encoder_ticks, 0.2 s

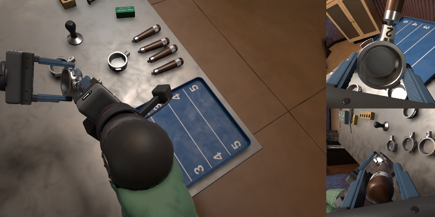R joints 90 34 -73 106 -78 50 -122, 754 104 308, 15 82 -55, 31 -57 -76, 42. L joints 105 69 -104 132 -147 34 -152, 732 211 223, 81 -50 -32, -58 -56 -59, 69. Torso joints 574. Camera 679 -119 708, 35 26 -90, 76 -65 11
3071,2434,1222,3260,1158,2620,656,42,3244,2838,864,3554,375,2430,317,69,574

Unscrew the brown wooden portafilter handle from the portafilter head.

3136,2426,1166,3246,1169,2660,967,42,3247,2838,866,3554,379,2429,317,60,571
